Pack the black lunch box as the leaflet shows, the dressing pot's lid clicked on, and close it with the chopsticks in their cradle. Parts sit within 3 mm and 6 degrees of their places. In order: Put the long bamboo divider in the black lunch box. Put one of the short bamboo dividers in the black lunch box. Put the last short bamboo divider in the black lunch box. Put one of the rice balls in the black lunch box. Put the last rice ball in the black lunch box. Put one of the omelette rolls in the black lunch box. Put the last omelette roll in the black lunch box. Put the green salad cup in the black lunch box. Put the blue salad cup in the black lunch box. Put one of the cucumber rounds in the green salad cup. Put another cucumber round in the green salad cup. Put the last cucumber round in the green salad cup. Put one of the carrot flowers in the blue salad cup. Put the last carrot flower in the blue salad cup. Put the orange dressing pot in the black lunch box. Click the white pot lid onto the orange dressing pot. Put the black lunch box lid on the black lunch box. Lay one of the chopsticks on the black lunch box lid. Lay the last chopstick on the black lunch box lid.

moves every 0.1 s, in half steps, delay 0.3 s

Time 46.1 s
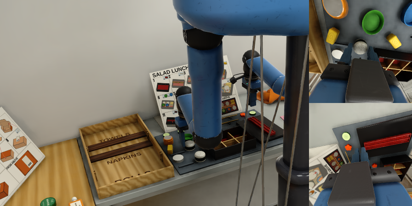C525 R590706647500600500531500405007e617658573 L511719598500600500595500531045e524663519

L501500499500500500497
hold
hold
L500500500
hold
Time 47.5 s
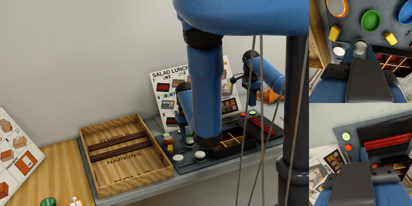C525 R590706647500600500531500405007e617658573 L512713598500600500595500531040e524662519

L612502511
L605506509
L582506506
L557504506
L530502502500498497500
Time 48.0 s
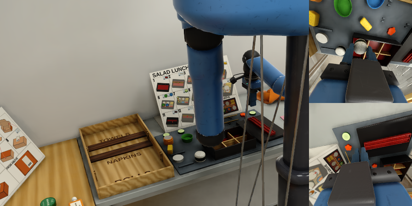C525 R590706647500600500531500405007e617658573 L536704600499600500595501532040e527662523

hold
L500500500
hold
L500504500
L501522501
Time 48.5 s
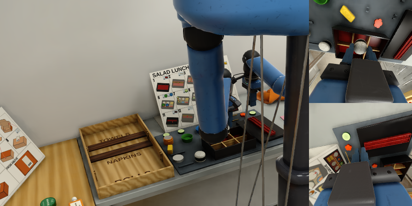C525 R590706647500600500531500405007e617658573 L550705601500600500594500533040e529662525

L501542504500502500500
L500548503
L500544500
L500530500
L500514500501500501507
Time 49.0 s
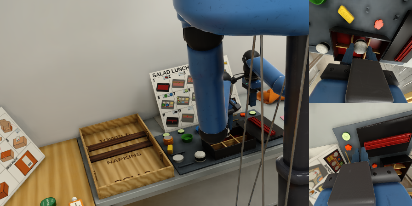C525 R590706647500600500531500405007e617658573 L550710602500600500595500532040e529662525

hold
L500500500500500500500
hold
hold
hold
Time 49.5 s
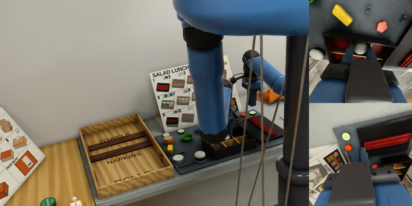C525 R590706647500600500531500405007e617658573 L550717602500600500595500532047e529662524

L501488499
L496478493500494500505
L472480472500466500500
L447490449500436500500
L431492433500416500500
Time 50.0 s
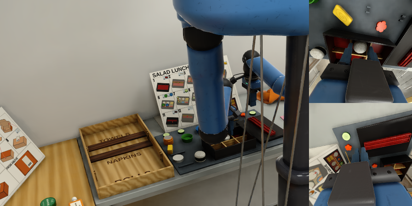C525 R590706647500600500531500405007e617658573 L550715602500600500594500533047e529662525

L424492426500408500500
L424492426500408500500
L430494432500414500500
L445494447499432501500
L462496464499454501500
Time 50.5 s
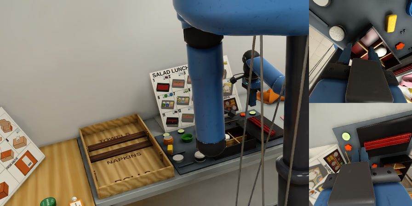C525 R590705647500600500531500405007e617658573 L533712586500600501551499586052e525663509

L482498481499476501500
L494500494
hold
hold
L500514500
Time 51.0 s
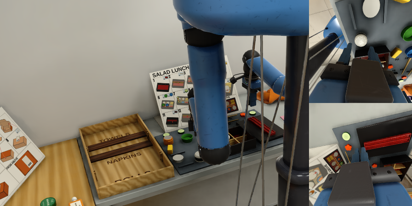C525 R590705647500600500531500405007e617658573 L522711575500600500506500600052e526662496

L500526500
L500528500
L500526500
L500520500
L500512500
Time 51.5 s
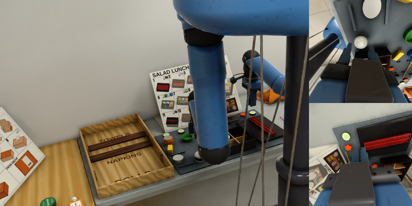C525 R590705647500600500531500405007e617658573 L522715575500600500507500600052e526662496

hold
hold
L500500500500500500497
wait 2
L500500500500500500496
hold
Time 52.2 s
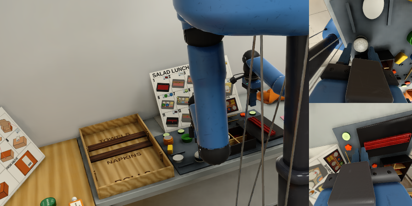C525 R590706647500600500531500405007e617658573 L522719575500600500507500600052e526662496

L500498500500500500497
hold
L500500500500500500497
hold
L501500499500500500497
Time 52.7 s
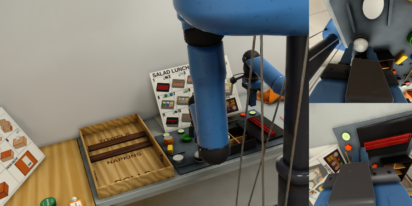C525 R590706647500600500531500405007e617658573 L522719575500600500507500600045e526662496

hold
hold
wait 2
L500496500
L500490500
L501472501500502500500
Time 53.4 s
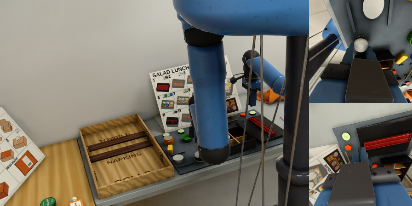C525 R590706647500600500531500405007e617658573 L522719575500600500507500600040e526662496

L504454507500504500500
L520440528500514500500
L538438550500528500500
L552462570500538500500
L556490577500540500500
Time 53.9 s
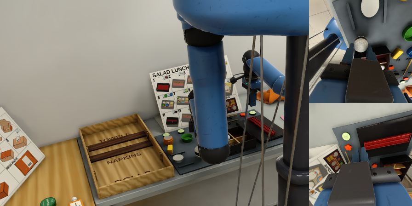C525 R590705647500600500531500405007e617658573 L523711577500600500510500600040e526662497

L548500563500534500500
L532502541500524500500
L517502520501512499500
L504500504
hold
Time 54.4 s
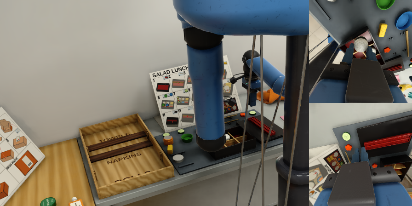C525 R590706647500600500531500405007e617658573 L536705594499600500541500591040e526663515

hold
L500522500
L499544501
L500550500
L499544499
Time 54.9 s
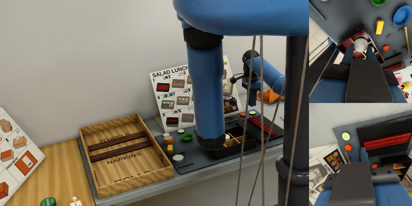C525 R590705647500600500531500405007e617658573 L537706596500600501544499590040e527663518

L499530499500500500500
L500514500500500500507
hold
hold
hold
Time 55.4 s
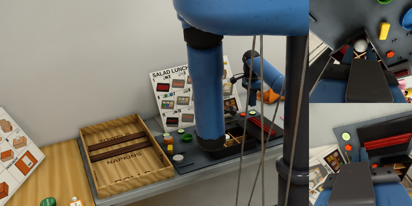C525 R590705647500600500531500405007e617658573 L537717596500600500544500590040e526663516

hold
hold
L500488497
L499472499500502500500
L486452500500510500500
L466440500500524500482
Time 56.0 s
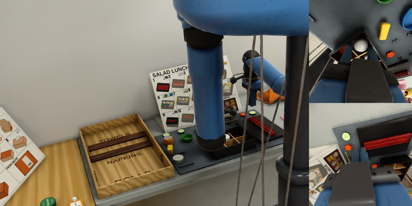C525 R590706647500600500531500405007e617658573 L537717596500600500544500590047e526663516

L432466500500548500500
L402500501499570501500
L390518499499578501500
L387520499499580501500
L388518501499580501500
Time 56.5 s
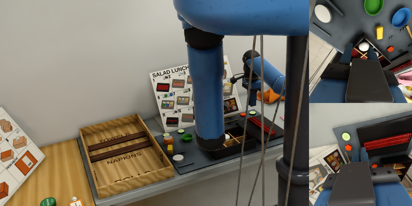C525 R590706647500600500531500405007e617658573 L526707596500600501567499574047e526663517

L390518502501580501500
L408516501501566501500
L432510500500548503500
L463504500500526503500
L487502498
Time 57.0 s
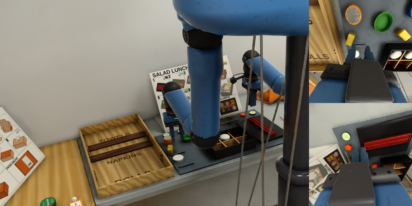C525 R590706647500600500531500405007e617658573 L496712596501600500600499509029e522662520

L497500500501502501500
hold
hold
L500514500
L500526500
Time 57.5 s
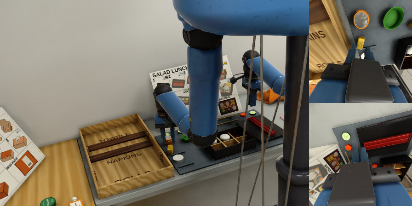C525 R590706647500600500531500405007e617658573 L489713596500600501600500491029e520662522

L501528499
L501526499
L500520500500502500500
L500512500
hold
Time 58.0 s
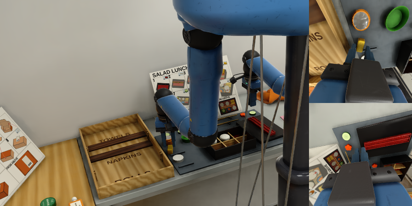C525 R590706647500600500531500405007e617658573 L489718596500600500600500491029e520662522

hold
L500500500500500500497
hold
hold
L500498500500500500497
hold
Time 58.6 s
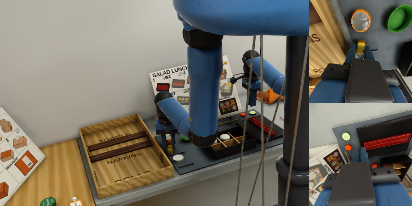C525 R590706647500600500531500405007e617658573 L489721596500600500600500491028e520662522

L500500500500500500497
hold
hold
hold
hold
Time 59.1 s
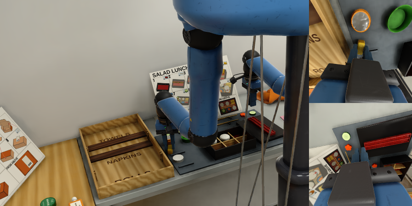C525 R590706647500600500531500405007e617658573 L489720596500600500600500491021e520662522

L501496499
L501490499
L503474500500496500500
L511456503500490500500
L541444507500470500500
L572446510500446500500
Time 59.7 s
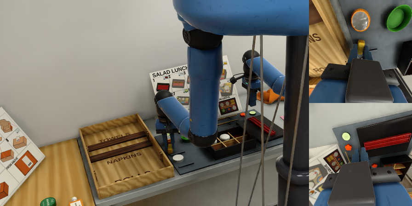C525 R590706647500600500531500405007e617658573 L489719596500600500600500491020e520662522

L593466515500430500500
L605486518499420499500
L610496518499416499500
L609498519500416500500
L607500518501416499500
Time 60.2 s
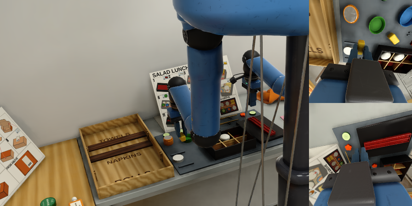C525 R590706647501600500531500405007e617658573 L506707599499600500593500536020e523662521

L609502516500418497500
L610502518500416497500
L610500521501416499500
L609500519501418499500
L602500518501424499500
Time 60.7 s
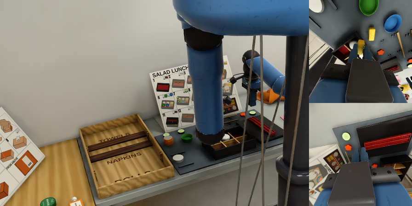C525 R590705647501600500531500405007e617658573 L536707603499600500540501592020e527662525

L578500513500440497500
L554500509499458499500
L527500504500478500500
L508498500
hold
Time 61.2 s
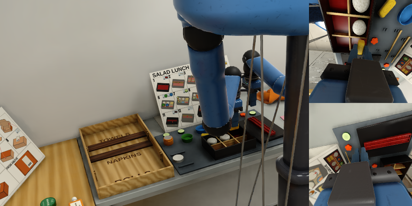C525 R590706647500600500531500405007e617658573 L562707608500600500473500596020e534660533

hold
L499524501
L499546501
L499552499
L500544500
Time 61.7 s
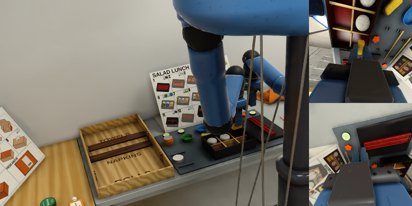C525 R590705647500600500531500405007e617658573 L564707608500600500468500595020e535659534

L500528500
L500514500501500499505
hold
hold
hold
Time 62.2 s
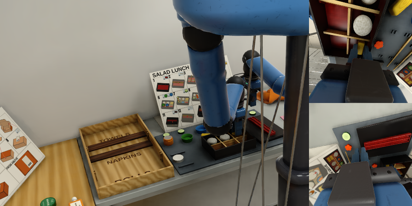C525 R590706647500600500531500405007e617658573 L564719608500600500468500595020e535659534

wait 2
L500498500
L500486500
L501474496
L510480473
L517494449500500500504
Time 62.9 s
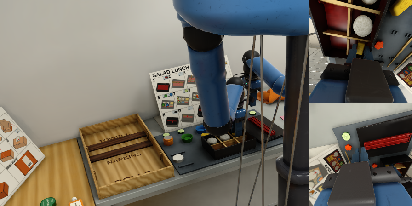C525 R590706647500600500531500405007e617658573 L564719608500600500468500595025e535659534

L514504452
L510510470
L506524486
L501538499
L497528508
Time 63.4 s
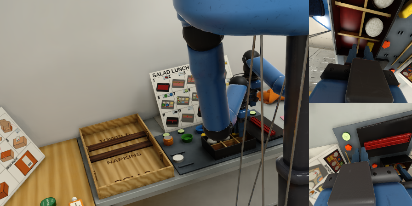C525 R590706647500600500531500405007e617658573 L567716600500600501468500595026e533661527

L496508513
L496500513
L497500508
hold
hold
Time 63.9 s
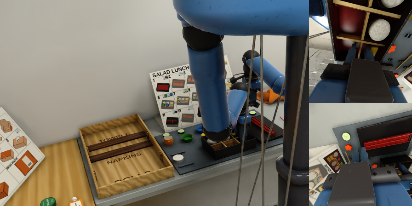C525 R590706647500600500531500405007e617658573 L567722600500600500468500595029e533661527

L501492499
L500484497
L500468497
L494454500500502500500
L467458513500516500500
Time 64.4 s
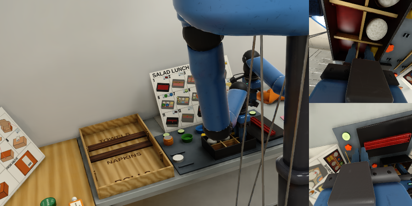C525 R590706647500600500531500405007e617658573 L566721601500600500468500595029e534661528

L435472525499530501500
L411486535499540501500
L401496539500546500500
L401500539500546500500
L405500535500544500500
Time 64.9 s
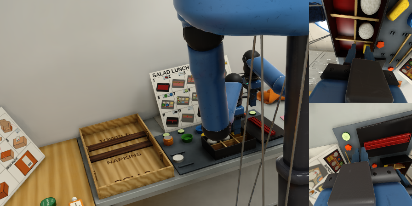C525 R590705647500600500531500405007e617658573 L559712603500600500479500598029e532661529

L426498528501536501500
L449500519500524503500
L474500508500512503500
hold
L500500500500500500500
